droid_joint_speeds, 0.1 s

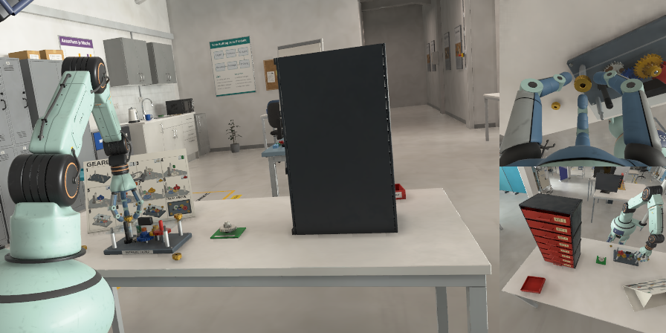R joints -40 37 91 -10 45 166, 395 349 94, 0 -1 -100, -50 -87 1, 40, tips 0 -28 147, 24 14 146, -25 14 147. Torso joints 205. Base. Camera -524 -1008 472, 75 64 -16, 63 -77 -12

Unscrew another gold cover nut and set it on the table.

[0.00, 0.01, 0.01, 0.00, -0.02, 0.01, 0.72, 0.000, 0.000, 0.000, 0.000, 0.000, 0.000, 0.000, 0.000, 0.000, 0.000, 0.000, 0.000, 0.00]
